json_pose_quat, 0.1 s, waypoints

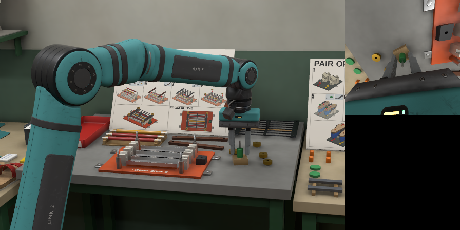R 760 -179 39, 0 0 -100, -34 94 0, 31. Camera -598 -880 598, 79 54 -28, 55 -83 -4
{"arm": {"position": [0.760, -0.179, 0.039], "rotation": [0.001, -0.174, 0.985, -0.002], "gripper": 0.031}}

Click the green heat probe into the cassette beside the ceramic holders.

{"arm": {"position": [0.760, -0.179, 0.040], "gripper": 0.000}}
